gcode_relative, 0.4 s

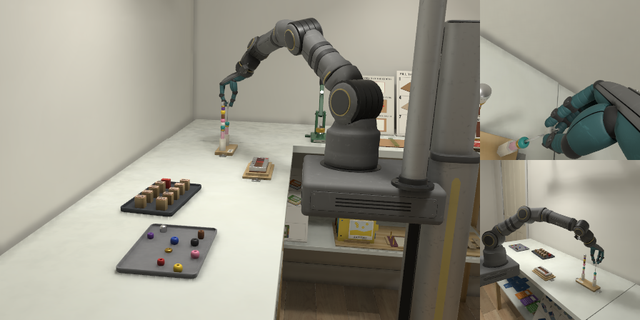R 442 -474 961, 0 0 -100, 91 -41 0, 6, tips 12 29 105, 20 47 106, 6 48 105. Base. Camera 181 1262 1174, 12 -97 -23, -99 -13 3

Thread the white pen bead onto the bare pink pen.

G91 G1 X-0.1 Y-0.6 Z-38.6 A0.0 B0.0 C0.0 S0.0
